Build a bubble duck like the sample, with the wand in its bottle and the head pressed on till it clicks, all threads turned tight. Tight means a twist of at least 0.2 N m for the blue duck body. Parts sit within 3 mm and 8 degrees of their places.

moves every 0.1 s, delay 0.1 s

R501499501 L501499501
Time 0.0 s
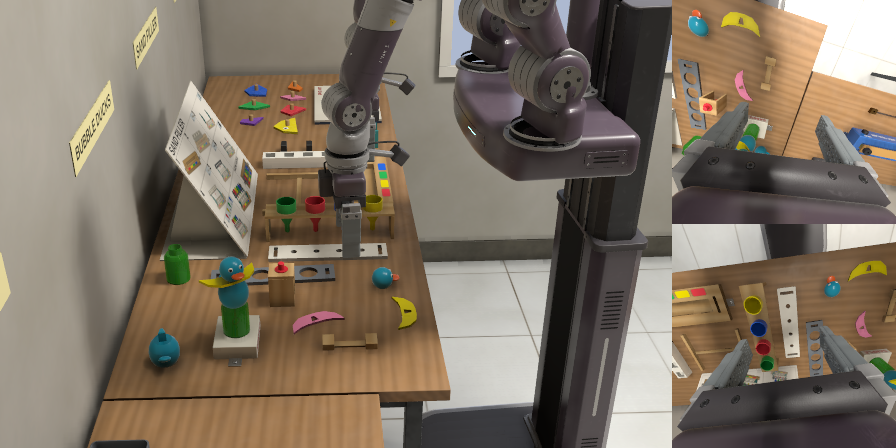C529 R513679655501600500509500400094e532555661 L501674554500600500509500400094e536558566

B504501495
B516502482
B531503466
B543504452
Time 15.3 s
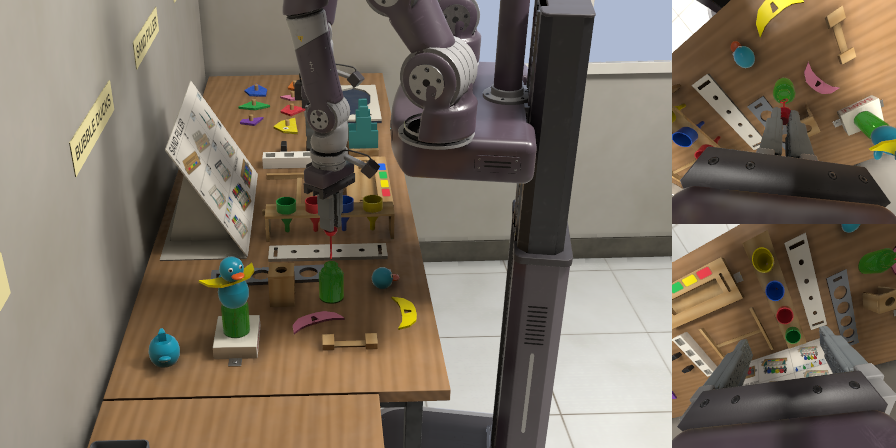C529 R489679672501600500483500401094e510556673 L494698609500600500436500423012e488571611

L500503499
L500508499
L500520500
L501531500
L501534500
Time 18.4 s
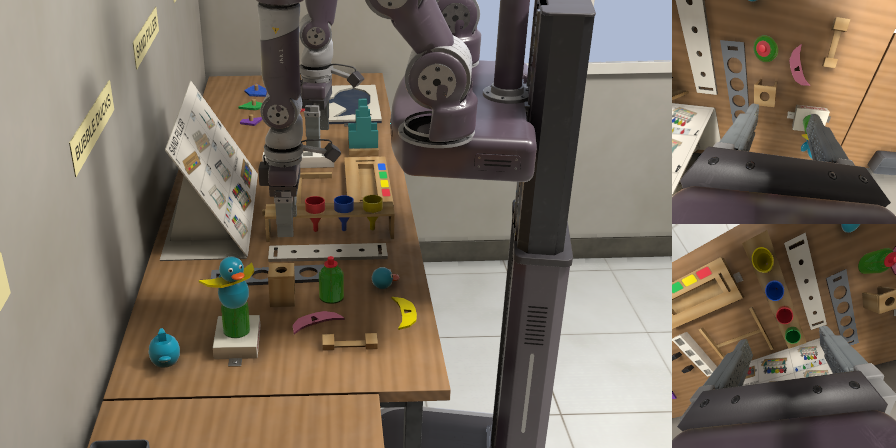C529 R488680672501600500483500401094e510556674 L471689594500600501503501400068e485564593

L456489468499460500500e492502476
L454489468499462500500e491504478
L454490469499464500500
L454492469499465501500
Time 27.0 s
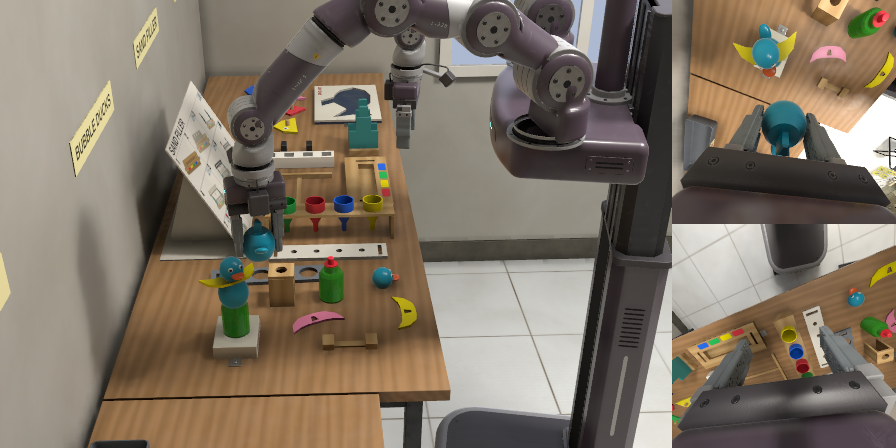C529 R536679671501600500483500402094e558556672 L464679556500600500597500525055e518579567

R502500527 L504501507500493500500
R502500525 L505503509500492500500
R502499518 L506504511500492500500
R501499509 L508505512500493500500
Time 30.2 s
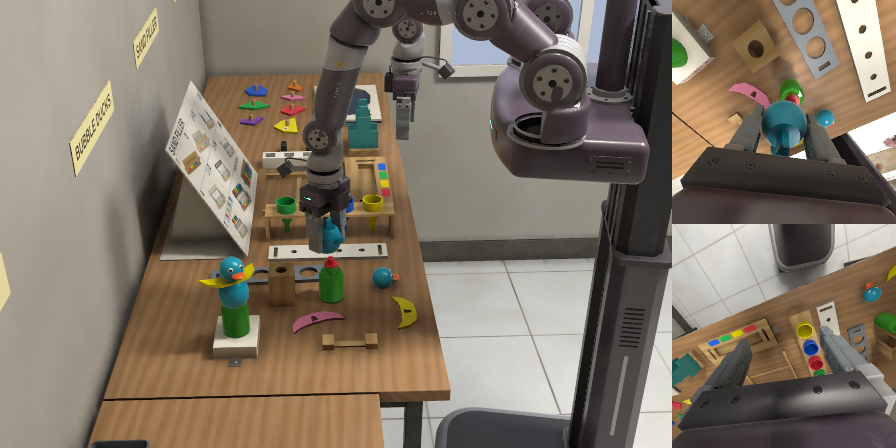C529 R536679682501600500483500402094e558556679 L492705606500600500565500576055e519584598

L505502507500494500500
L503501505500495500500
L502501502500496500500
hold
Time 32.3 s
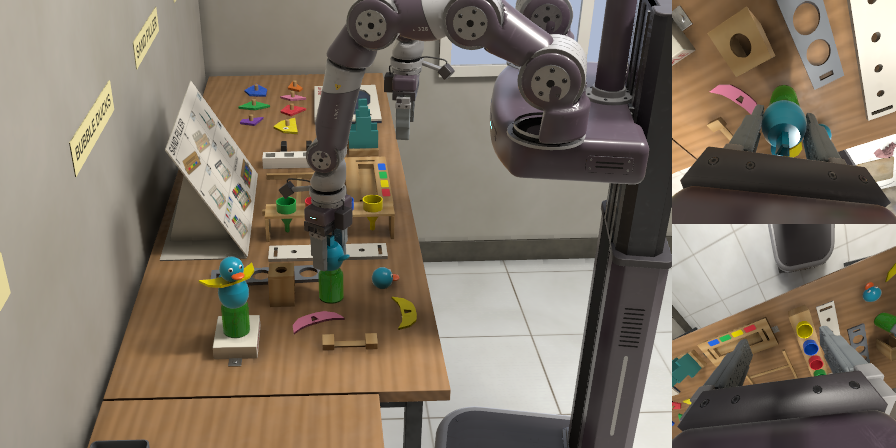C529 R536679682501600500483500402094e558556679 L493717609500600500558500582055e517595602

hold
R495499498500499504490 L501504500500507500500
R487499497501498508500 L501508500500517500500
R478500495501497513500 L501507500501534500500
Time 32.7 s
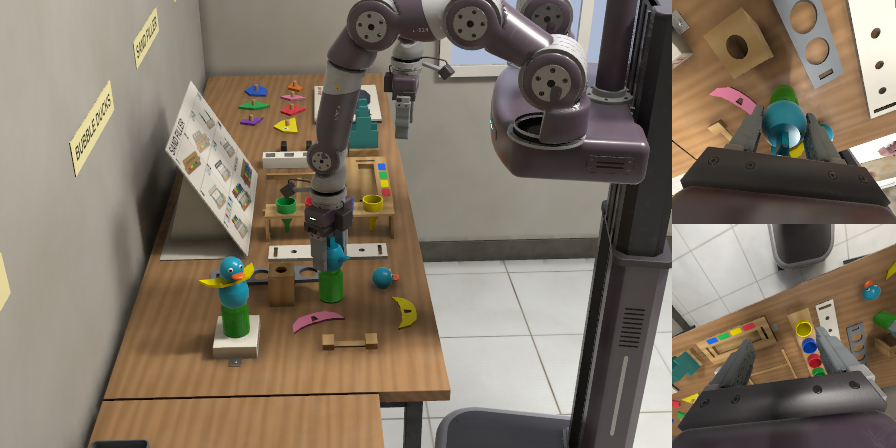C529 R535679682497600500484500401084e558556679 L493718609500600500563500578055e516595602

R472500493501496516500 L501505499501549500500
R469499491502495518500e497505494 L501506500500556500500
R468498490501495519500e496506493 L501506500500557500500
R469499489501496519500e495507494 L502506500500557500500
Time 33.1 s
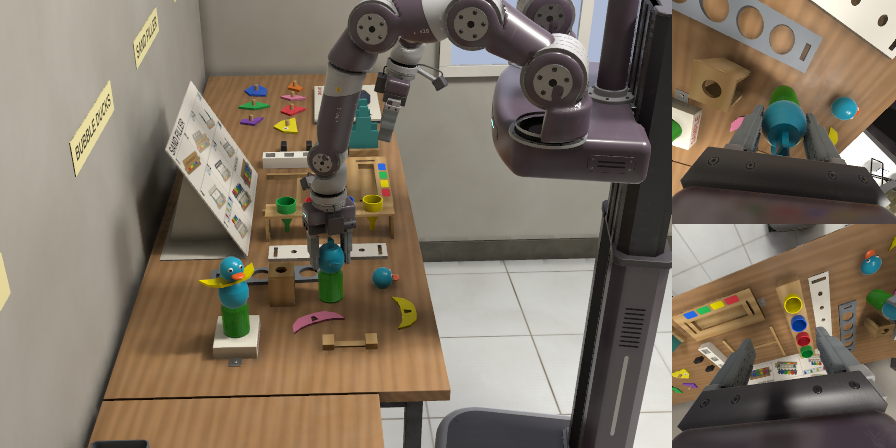C529 R523679679475597502490499401084e558557677 L493719609500600500598500520055e516597602

R471499488500496519500 L502506499501557500500
R472498488500495519500 L502506499501557500500
R473497487500495519500 L502506500500557500500
R474497486500495519500 L502506500500558500500
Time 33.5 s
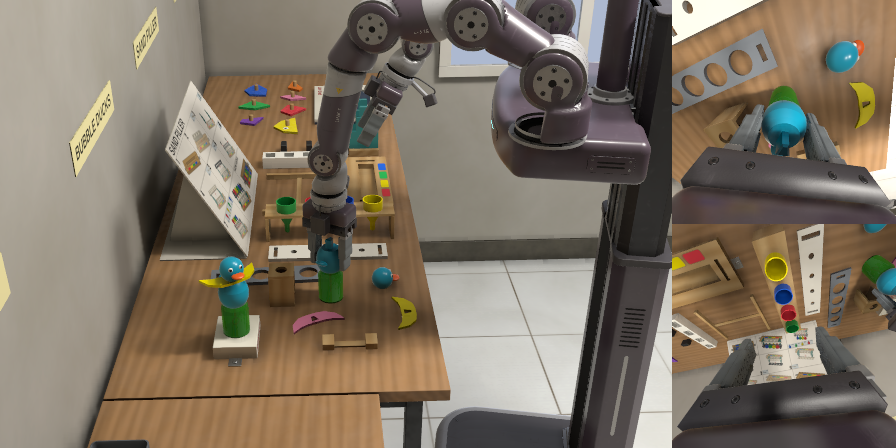C529 R511679674451587500497498400084e555561675 L493719609500600500582501443055e516596602

R475497485500495519500 L502506500500558500500
R478497485500496519500 L502506499501558499500
R480497485499496519500 L502506499500558499500
R482497484499495519500 L502506499500557500500
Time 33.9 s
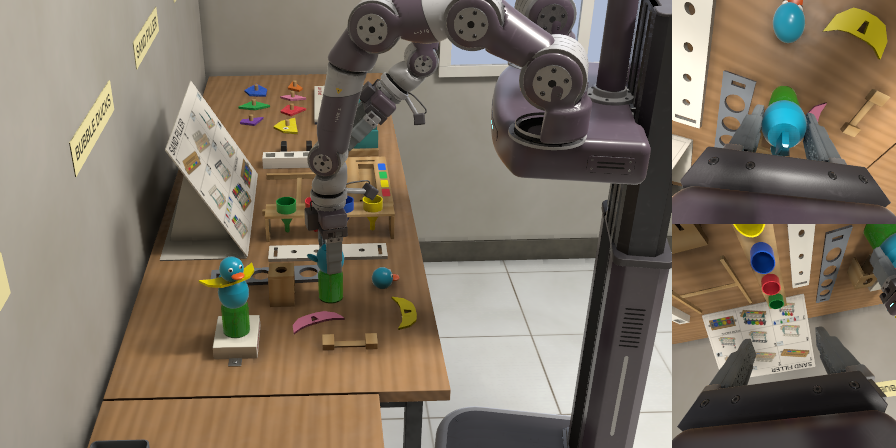C529 R501679668430571496503498400084e552568671 L493719609500600500513500401055e516597602

R484496484499495519500 L502506499500557500500
R486496483499496519500 L502506499500558499500
R488497483498496518500 L502506499500558499500
R491497483498495518500 L502506499500557500500
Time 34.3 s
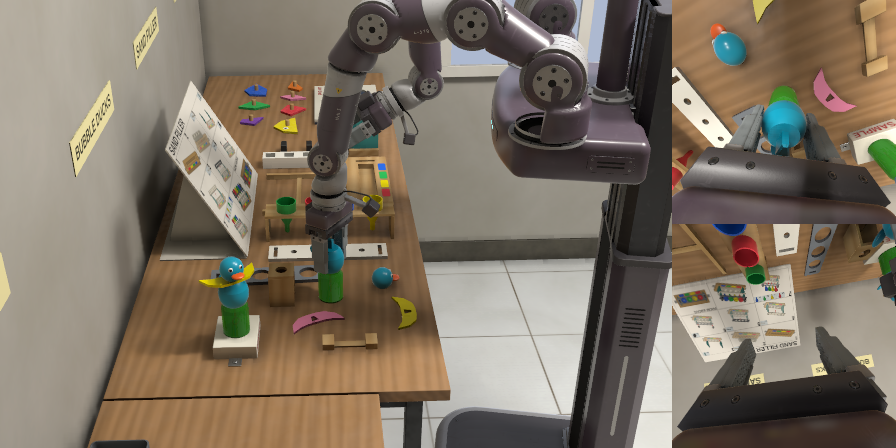C529 R494677662414550490510498401084e548578668 L493719609500600500436500423055e516597602

R494497484498495519500 L502506499500557500500
R496496484498496519500 L502506499500558499500
R498496484498496518500 L502506498500558499500
R501496484497496518500 L502506498500557500500
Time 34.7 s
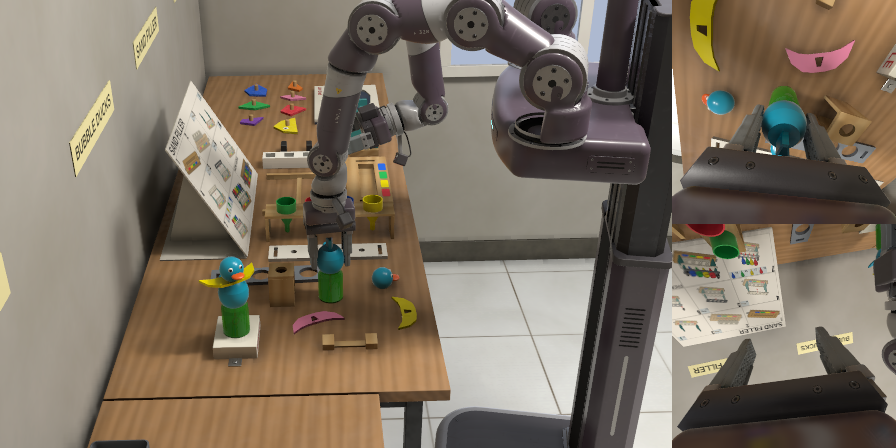C529 R491676655405526484517499401084e545591665 L493719609500600500400500494055e516597602

R503497485497496518500 L502506499500557500500
R504497488498497515500 L502506499500557499500
R504497491498498511500 L502506499500557499500
L502506499500557500500
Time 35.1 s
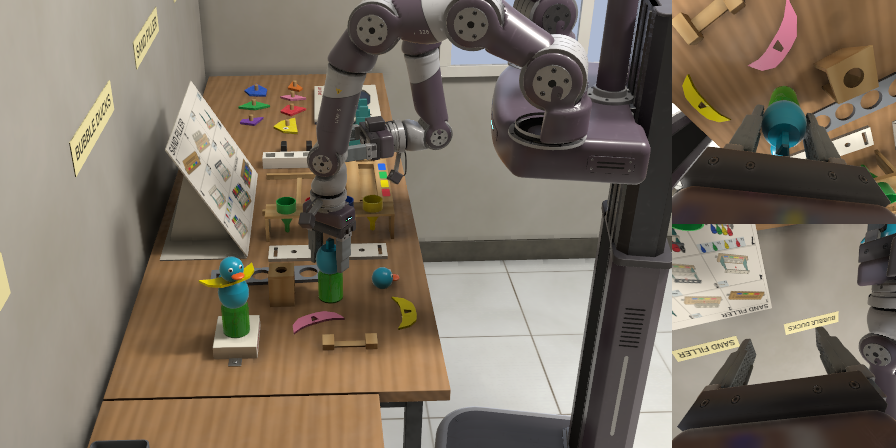C529 R492675650402503478522500402084e544604661 L493719609500600500428500569055e516597601

R502499498500499502500 L502506499500554500500
L502504499500543500500
L502502499500526499500
R500500500 L501499499500506499500
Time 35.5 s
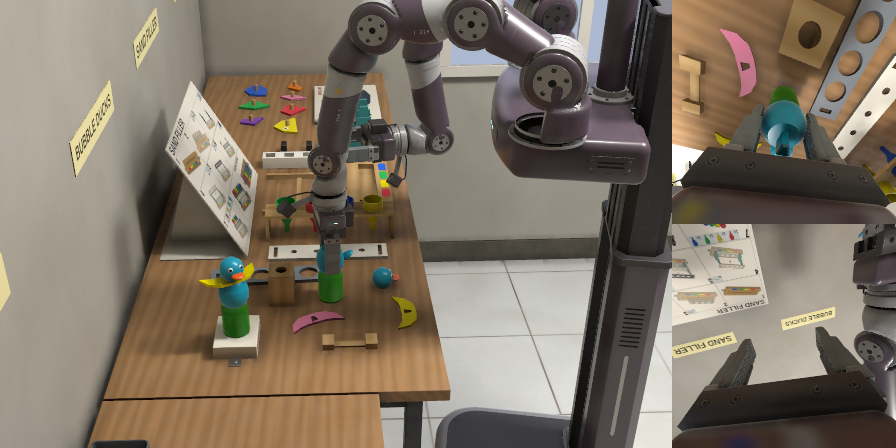C529 R493675649403500477523500403084e544606661 L493719609499600500487500599055e516597601

L502495499500488500500
L502495499499469500500
L502496499499455500500
L502498500500449500500
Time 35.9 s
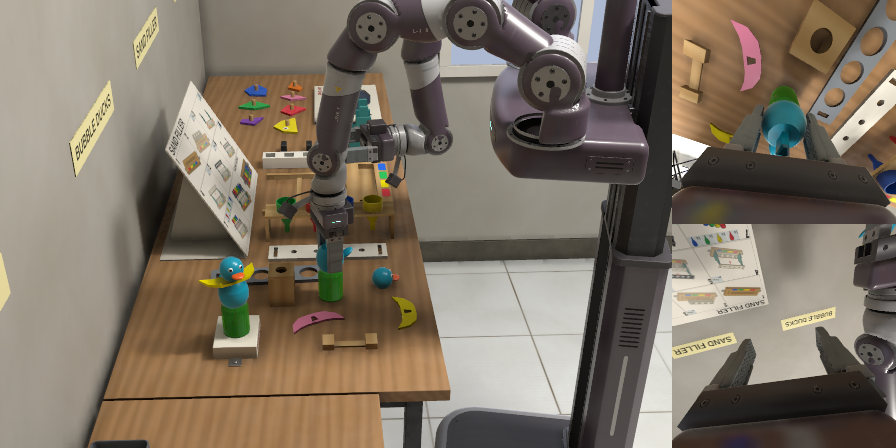C529 R493675649403500477523500403084e544606661 L493718608500600500462500592055e517596601

L501499500500448500500
L501499500500448500500
L501499500499448500500
L501499500499447500500
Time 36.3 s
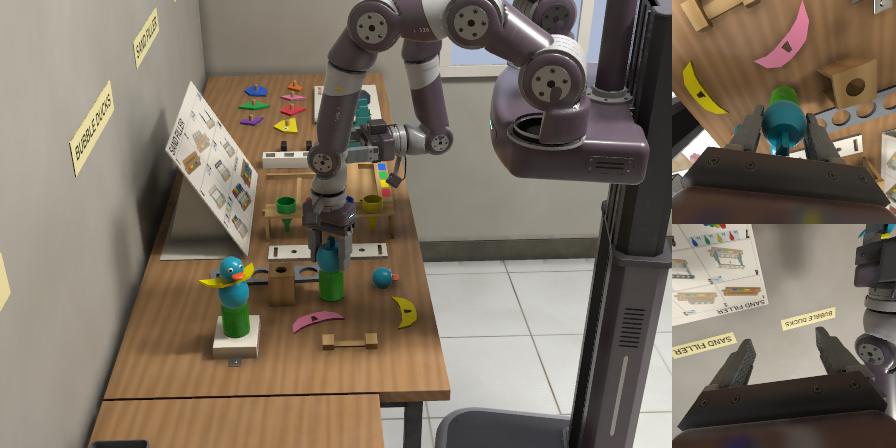C529 R493675649403500477523500403084e544606661 L493718608500600500409500541055e517596601

L501499501500447500500
L502499501500447500500
L502499500500449500500
L501502500500461500500
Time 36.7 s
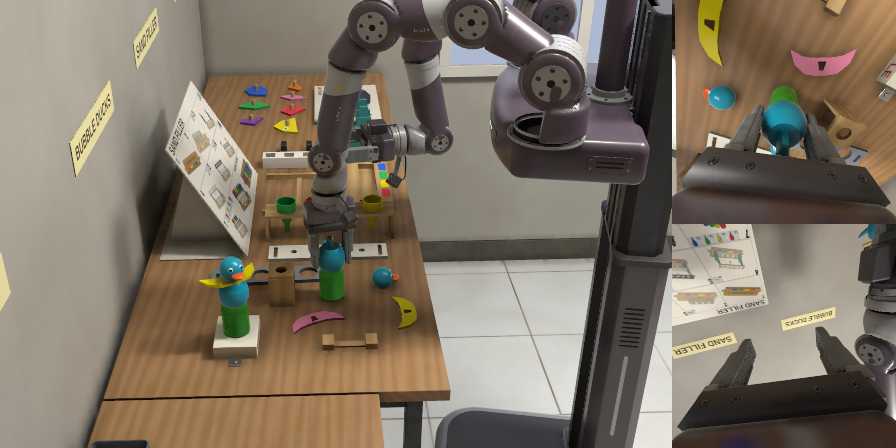C529 R493675649403500477523500403084e544606661 L493718608500600500405500468055e517596601

L501505500500475500500
L501506500500495500500
L501506500500513500500
L501506500500532500500
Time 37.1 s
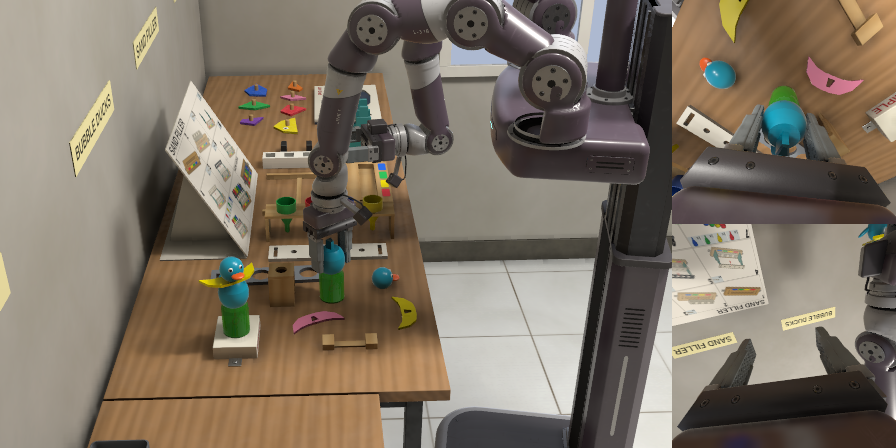C529 R493675649403500477523500403084e544606661 L493719608500600500417500445055e517597601

L501506500500545500500
L500506500500552500500
L500506499500553500500
L500506499500554500500
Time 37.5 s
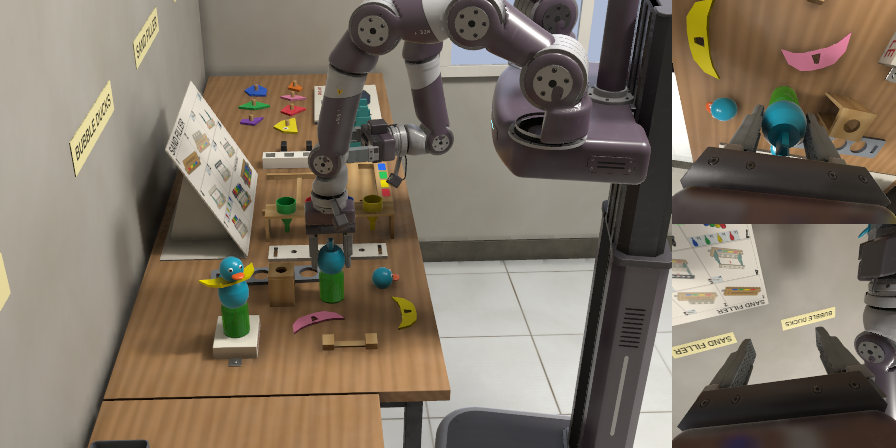C529 R493675649403500477523500403084e544607661 L493719608500600500400500504055e517597601

L500506500501554500500
L500506500501554500500
L500506500500554500500
L500506500500554501500
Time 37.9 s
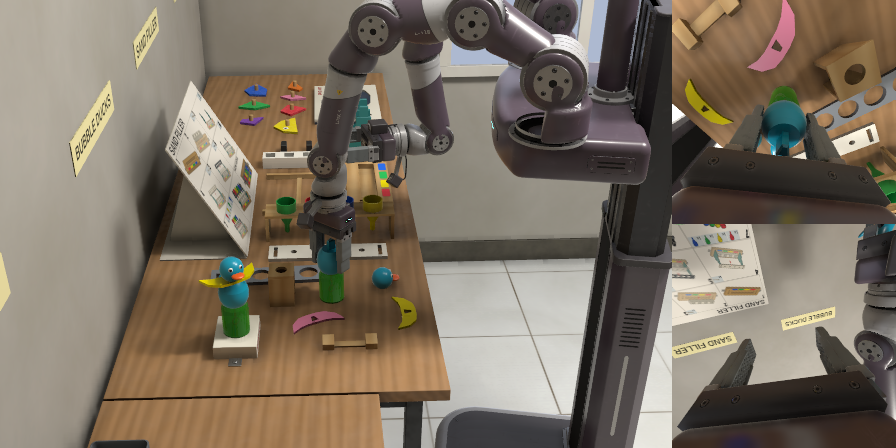C529 R493675649403500477523500403084e544607661 L493719608500600500431500572055e517597601

L500506500501552500500
L500504500501541500500
L500502500500527500500
L500502500500514501500
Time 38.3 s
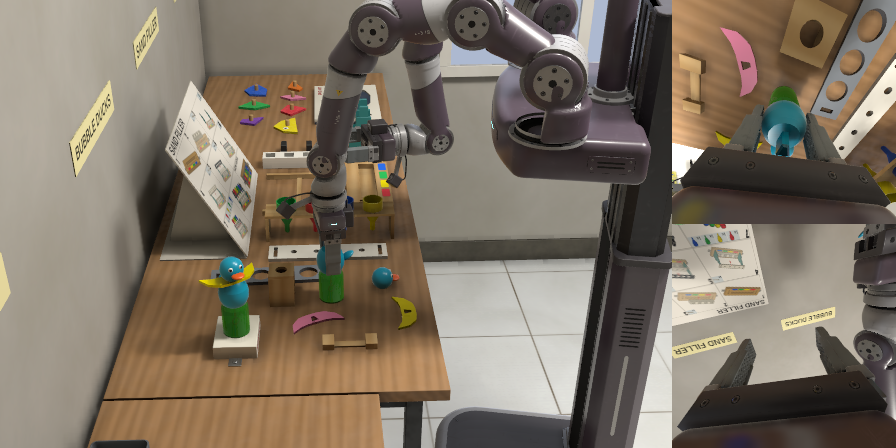C529 R493675649403500477523500403084e544607661 L493719608500600500487500599055e517597601

L501502500
hold
hold
L501500500500488500500
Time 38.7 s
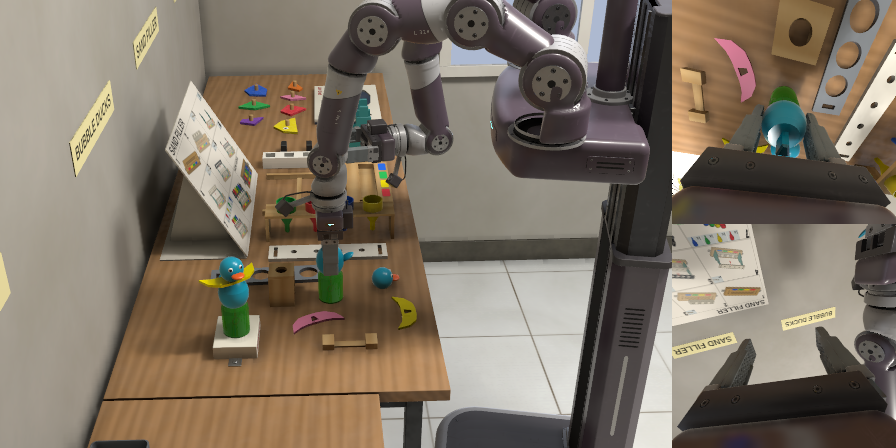C529 R493675649403500477523500403084e544606661 L493719608500600500494500600055e517597601

L501498500500473500500
L501495500500459500500
L502490500500450500500
L502486500500445500500
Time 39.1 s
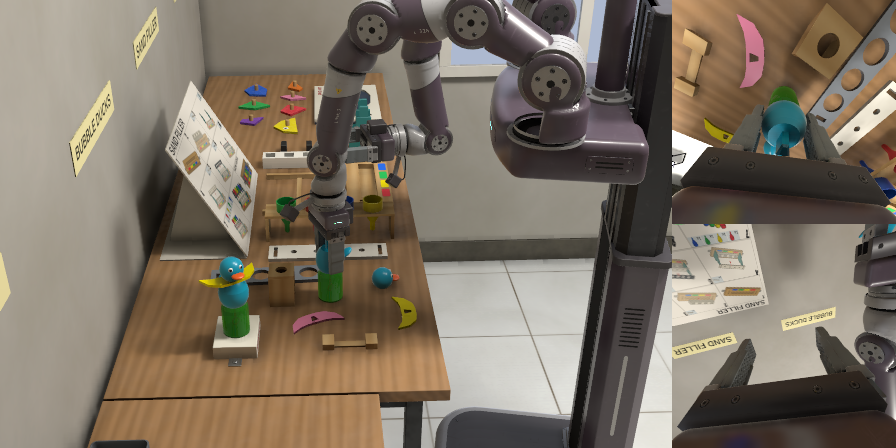C529 R493675649403500477523500403084e544606661 L493718608500600500452500588055e517596601

L502483500499445499500
L500479501499444499500
L500477501500444500500
L500476500500444500500
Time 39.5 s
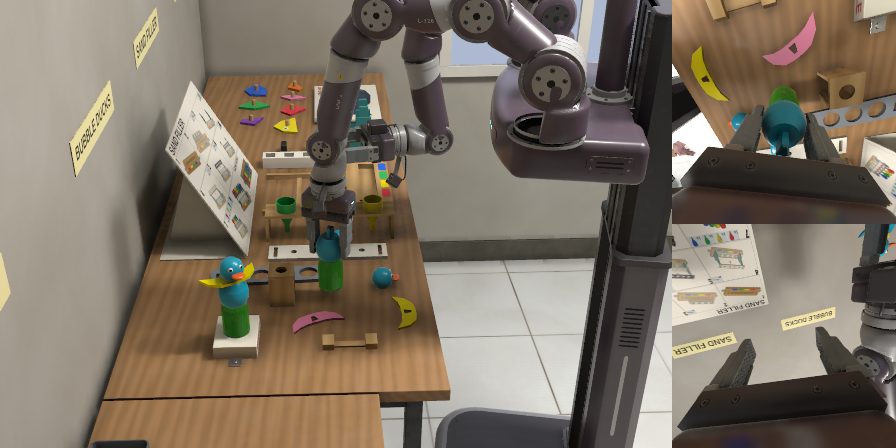C529 R493675649403500477523500403084e544606661 L493711608500600500404500527055e518591601

L501477500500445500500
L501476501499445500500
L501476501499445499500
L500476501500444499500
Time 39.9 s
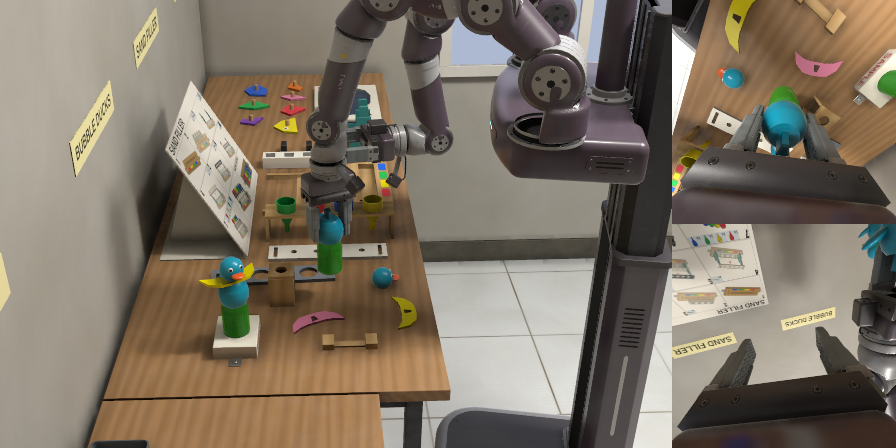C529 R493675649403500477523500403084e544606661 L493701609499600500413499450055e522582600

L500476501500444500500
L500476502500445500500
L501476502500445500500
L500475502500444500500
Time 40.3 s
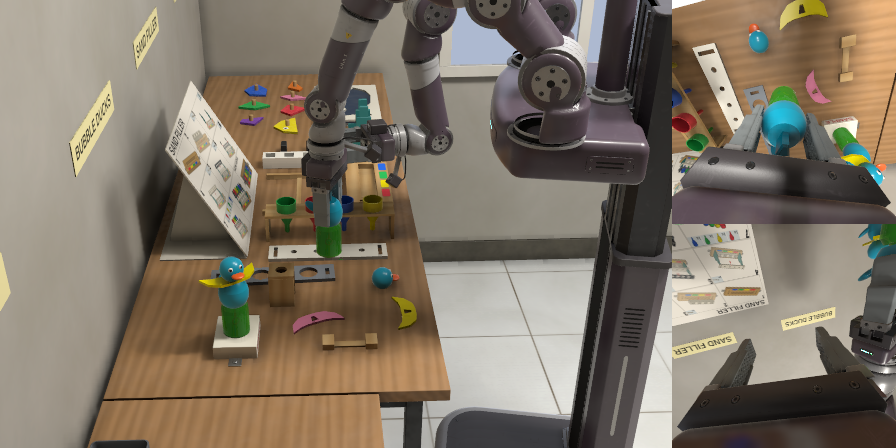C529 R493675649403500477523500403084e544606661 L492691609500600500475500403055e525575599

L500476503500445500500
L500476503500445500500
L500476503499445500500
L500476503499445500500
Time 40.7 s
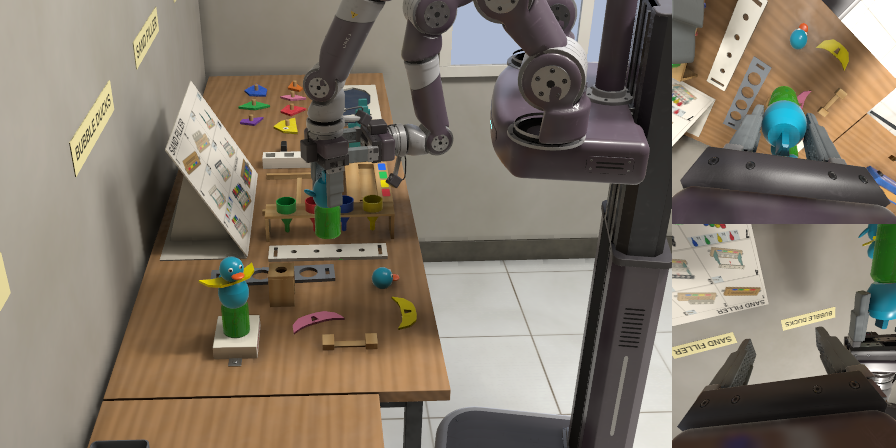C529 R493675649403500477523500403084e544606661 L492681610500600500552500415055e529567599

R502499498 L500476503500445500500
R504499490500497500500 L500477503500445500500
R506499479500494500500 L499477503500445500500
R510499467500491500500 L499480503500446500500
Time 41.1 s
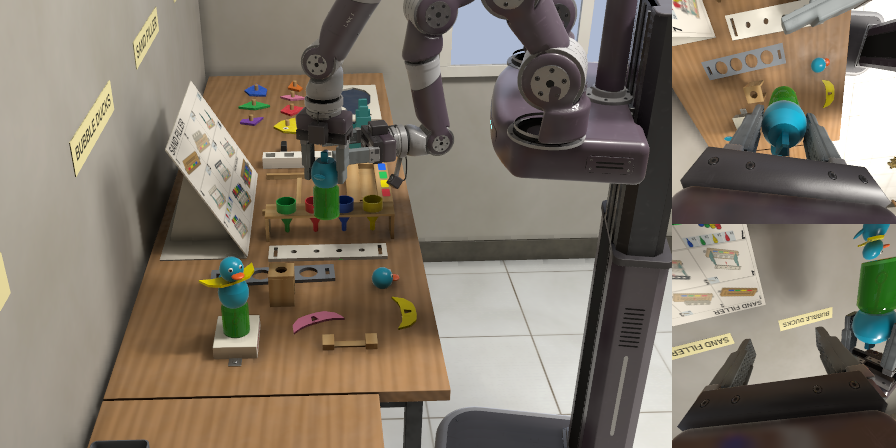C529 R494675646403500475525500403084e545606660 L492672611500600500597500478055e534561598

R515499457500489500500 L500482503500445500500
R519499453500487500500 L500485502500445500500
R520499454500487500500 L500488501500447500500
R518499463500489500500 L501492501499458500500
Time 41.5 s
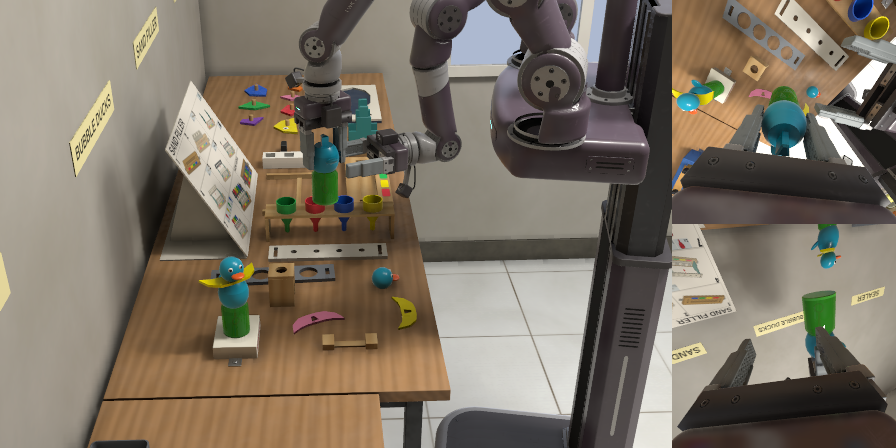C529 R499675629408500460540500408084e548606651 L491665612500600500584500554055e537558598

R514499474500492500500 L501495501499472500500
R508500486 L501497501500486500500
L501498501500495500500
hold
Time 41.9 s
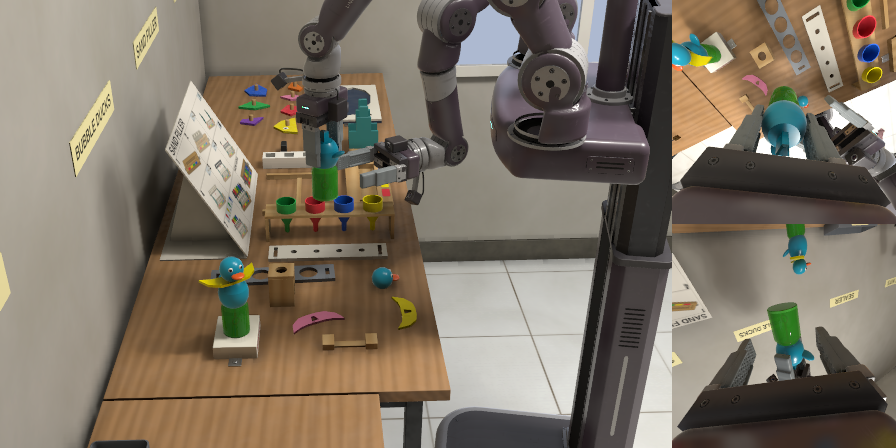C529 R504675619412500452548500412084e551606645 L491663612500600500560500580055e538557597

hold
hold
hold
R486499491
R471500483
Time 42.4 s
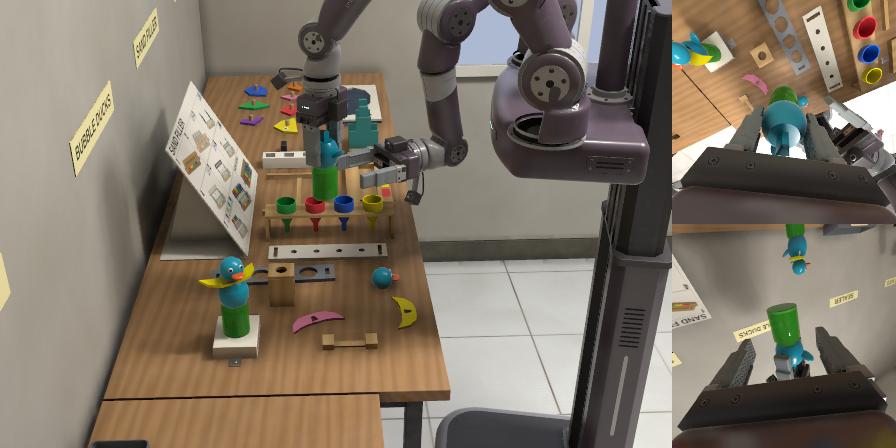C529 R504675619412500452548500412084e551606645 L491663612500600500560500580055e538557598

R467500480
R472501483
R479500487
R486500492
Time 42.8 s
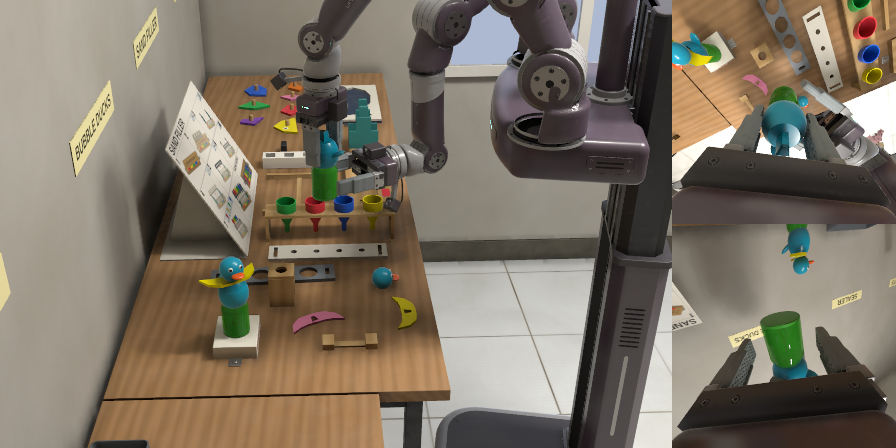C529 R491675612412500452548500412084e548607643 L491663612500600500560500580055e538557598

R493500496
hold
hold
hold
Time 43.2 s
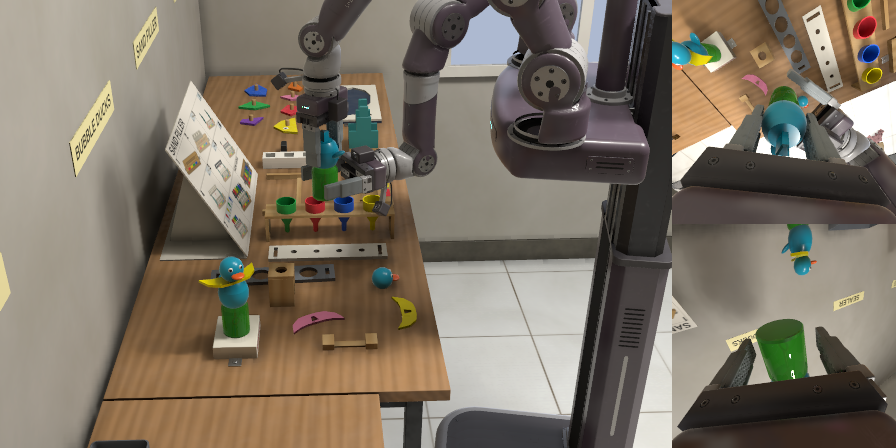C529 R487676610412500452548500412084e547608642 L491663612500600500560500580055e538557597

hold
hold
R502499501
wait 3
R501499501500500500460
R501499501500500500460
R501499501500500500460
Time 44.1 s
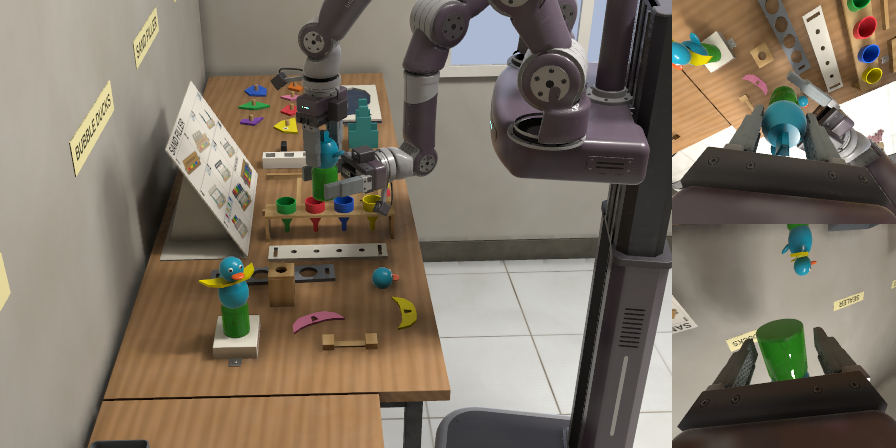C529 R487676610412501452548500412063e547608643 L491663612500600500560500580055e538557597

R501498500499500500490
R501498500499500500490
R501499500500500501490
hold
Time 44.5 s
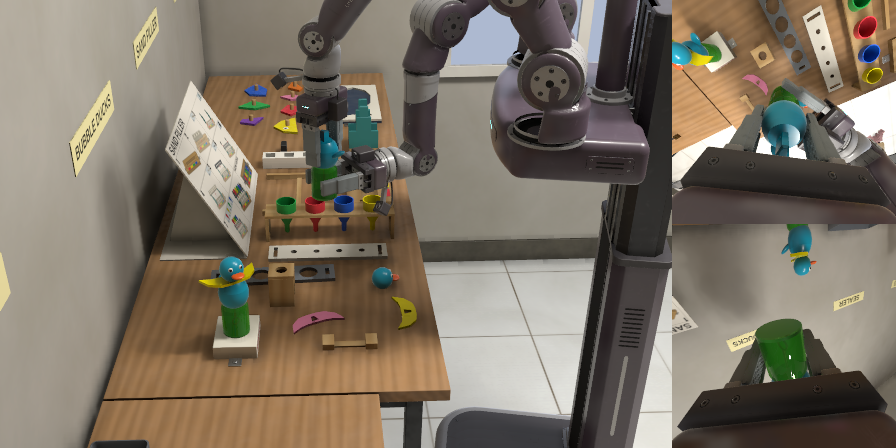C529 R487676610413501452548500413051e547607643 L491663612500600499560500580055e538557598

L501499501501499500500
hold
hold
hold
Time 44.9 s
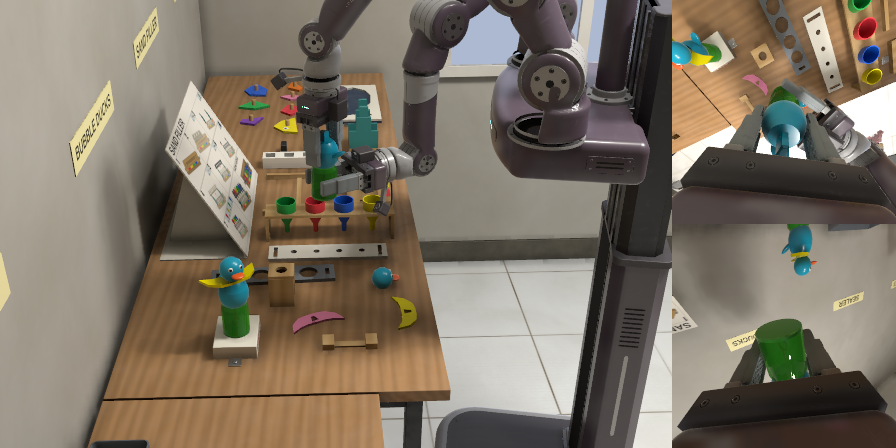C529 R487676610413500452548500413051e547608643 L491663612500600500560500580055e538557597

L501499501500508500500
L501499501500518500500
L501499501501533500500
L502499501501546500500
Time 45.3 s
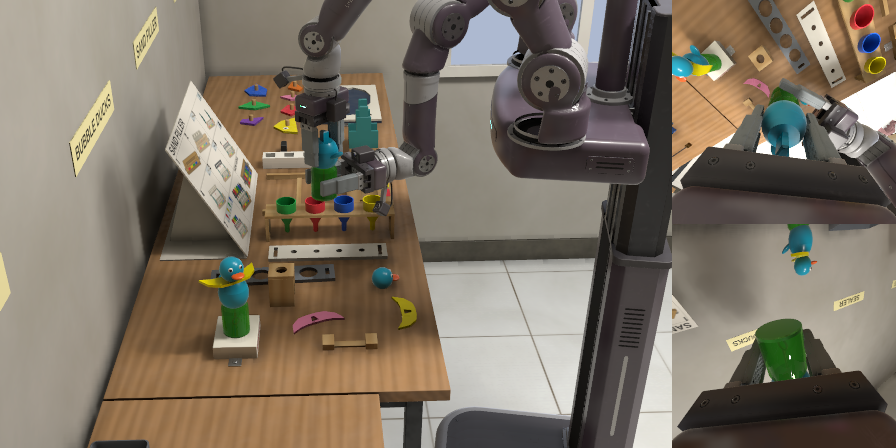C529 R487676610412500452548500412051e547608643 L491663612500600499573500569055e538557598

L502499501501553500500
L502499501501554500500
L502499501501553499500
L502499501500554499500
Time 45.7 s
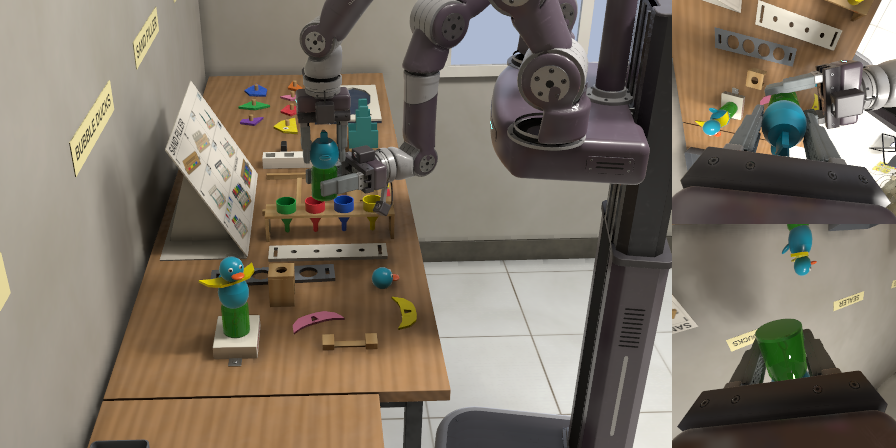C529 R487676610412500452548500412051e547608643 L491663612499600500600501501055e538556597

L502499501500555499500
L502499501500554499500
L502499501500554499500
L502499501500553500500
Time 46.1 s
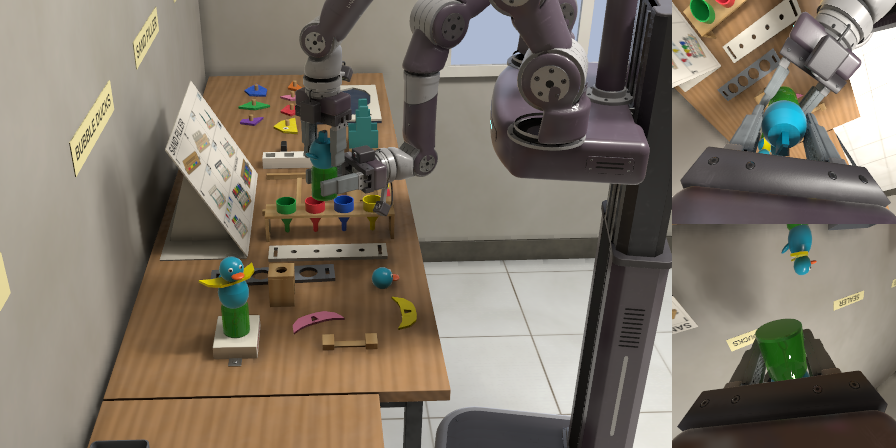C529 R487676610412500452548500412051e547608643 L491663612499600500572500430055e538557597

L502499500500554500500
L502499500500554500500
L502500500500554499500
L502500501500554499500
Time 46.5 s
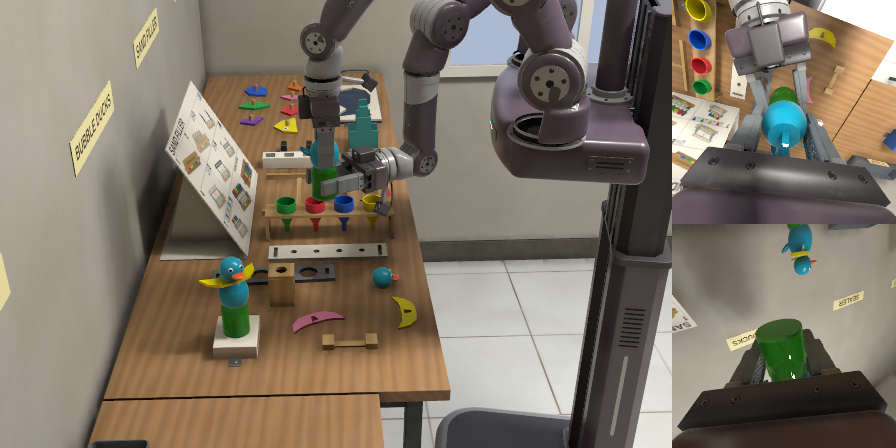C529 R487676610412500452548500412051e547608643 L491664612499600500502500400055e538557597

L502499501500555500500
L502499500501554500500
L502499500501554500500
L502499500501554500500
